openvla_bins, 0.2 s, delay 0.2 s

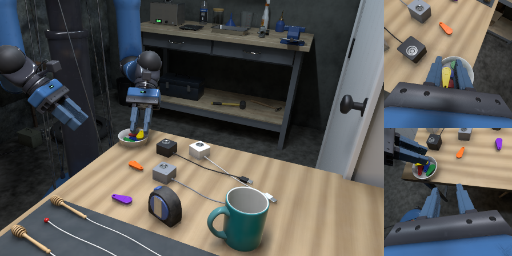R -307 -19 830, 69 68 26, -10 44 -89, 36. L -153 3 900, -8 94 -34, -100 -7 4, 27. Camera 462, 5 -89 -45

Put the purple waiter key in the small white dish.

150 143 104 126 144 132 98 134 118 123 128 128 128 99
